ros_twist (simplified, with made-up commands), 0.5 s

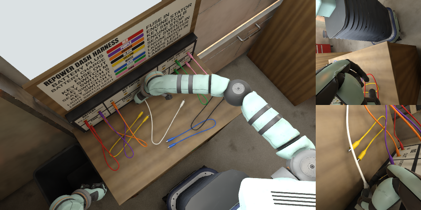R 652 -12 35, 38 -29 -88, 2 95 -31, 0, tips 18 31 89, 15 48 92, 5 38 52. L 444 344 144, 60 3 -80, 52 74 42, 10, tips 14 -23 90, 14 -56 91, 5 -36 63. Base. Camera 302 155 1075, 25 -18 -95, -59 -81 0

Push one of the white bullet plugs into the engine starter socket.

right_twist: {linear: {x: 0.004, y: -0.003, z: -0.003}, angular: {x: 0.00, y: 0.00, z: 0.00}}
right_gripper: {position: 0.000}
right_thumb: {thumb_x: 0.000, thumb_y: 0.000, thumb_z: 0.000}
right_index: {index_x: 0.000, index_y: 0.000, index_z: 0.000}
right_middle: {middle_x: 0.000, middle_y: 0.000, middle_z: 0.000}
left_twist: {linear: {x: 0.000, y: 0.000, z: 0.000}, angular: {x: 0.00, y: 0.00, z: 0.00}}
left_gripper: {position: 0.010}
left_thumb: {thumb_x: 0.000, thumb_y: 0.000, thumb_z: 0.000}
left_index: {index_x: 0.000, index_y: 0.000, index_z: 0.000}
left_middle: {middle_x: 0.000, middle_y: 0.000, middle_z: 0.000}
cmd_vel: {linear: {x: 0.000, y: 0.000}, angular: {z: 0.000}}
